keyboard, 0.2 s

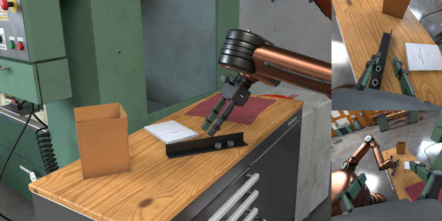R 467 44 1442, -63 47 -63, -72 -3 70, 138. L 136 462 1226, -62 76 -18, -29 0 96, 44. Camera 539, -1 30 95, 100 4 0

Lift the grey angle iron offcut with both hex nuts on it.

L> a3 f10 s1 x10
